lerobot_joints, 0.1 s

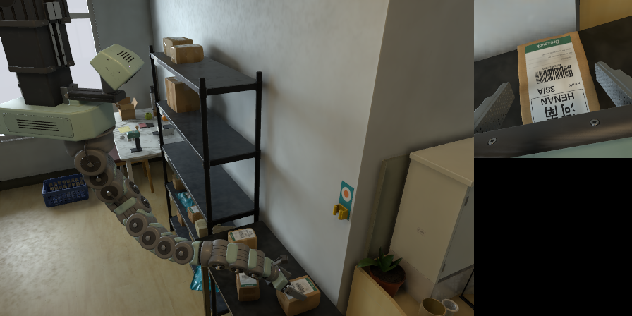R joints -29 11 22 13 62 -18 -37, 817 110 101, 58 40 -71, 56 -83 -1, 110. Torso joints 381. Base. Camera 830 -898 1145, -21 87 -44, 97 23 -1
{"j1.pos": -29.5, "j2.pos": 10.6, "j3.pos": 21.9, "j4.pos": 13.1, "j5.pos": 61.8, "j6.pos": -18.2, "j7.pos": -37.4, "grip.pos": 100, "t1.pos": 380.8, "forward.pos": 0.0, "left.pos": 0.0, "turn_left.pos": 0.0}

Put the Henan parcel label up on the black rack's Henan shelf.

{"j1.pos": -29.2, "j2.pos": 12.2, "j3.pos": 19.4, "j4.pos": 10.5, "j5.pos": 59.8, "j6.pos": -16.8, "j7.pos": -44.1, "grip.pos": 100, "t1.pos": 380.8, "forward.pos": -0.1, "left.pos": 0.1, "turn_left.pos": 0.0}
